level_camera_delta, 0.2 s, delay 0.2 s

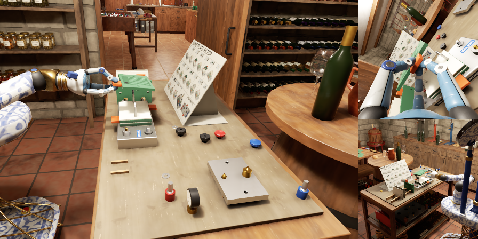R -211 288 817, 99 6 11, -6 100 -6, 3, tips 0 -14 146, 3 6 145, -6 6 143. Base. Camera 479, 2 45 89, 100 -4 0

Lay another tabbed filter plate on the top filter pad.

R493527489508510494535t500532477i467476462m531479468 B500500500
